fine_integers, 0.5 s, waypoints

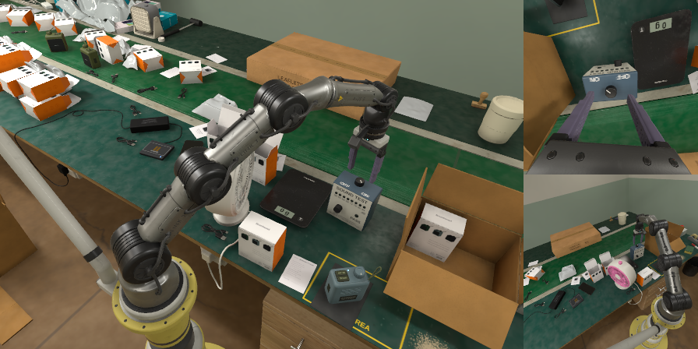R 548 -253 937, 7 -3 -100, 30 95 -1, 62. Camera -197 -368 1552, 64 37 -68, 53 -85 3
54757,-25280,93736,4607,30355,-345,6199

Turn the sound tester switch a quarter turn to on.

51514,-23768,97990,4051,26690,-1750,7963
